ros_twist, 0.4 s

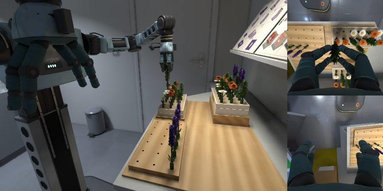R 438 -251 346, 0 0 -100, 0 100 0, 112, tips 19 -66 131, 19 66 131, -19 66 131, -19 -66 131. L 463 342 291, 1 0 -100, -9 100 0, 16, tips 19 15 130, 19 -17 130, -19 -17 131, -19 16 131. Base. Camera 685 -422 413, -41 85 -32, 91 42 -6

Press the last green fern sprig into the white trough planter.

right_twist: {linear: {x: 0.000, y: 0.001, z: 0.000}, angular: {x: 0.00, y: 0.00, z: 0.00}}
right_gripper: {position: 0.112}
right_thumb: {thumb_x: 0.000, thumb_y: 0.000, thumb_z: 0.000}
right_index: {index_x: 0.000, index_y: 0.000, index_z: 0.000}
right_middle: {middle_x: 0.000, middle_y: 0.000, middle_z: 0.000}
right_ring: {ring_x: 0.000, ring_y: 0.000, ring_z: 0.000}
left_twist: {linear: {x: -0.054, y: 0.086, z: -0.124}, angular: {x: 0.00, y: 0.00, z: 0.00}}
left_gripper: {position: 0.001}
left_thumb: {thumb_x: 0.000, thumb_y: 0.000, thumb_z: 0.000}
left_index: {index_x: 0.000, index_y: 0.000, index_z: 0.000}
left_middle: {middle_x: 0.000, middle_y: 0.000, middle_z: 0.000}
left_ring: {ring_x: 0.000, ring_y: 0.000, ring_z: 0.000}
cmd_vel: {linear: {x: 0.000, y: 0.000}, angular: {z: 0.000}}
